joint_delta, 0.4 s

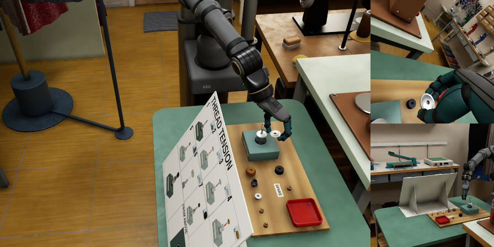R joints 44 42 62 92 -23 35 -25, 569 84 134, 1 0 -100, 76 66 1, 25, tips 13 21 104, 20 58 105, 6 58 105. Torso joints 492. Base. Camera 1277 -230 840, -74 7 -67, 11 99 -2

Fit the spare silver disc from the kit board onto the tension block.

R655416589664557447483484t501509498i500495499m500496499 B500500500
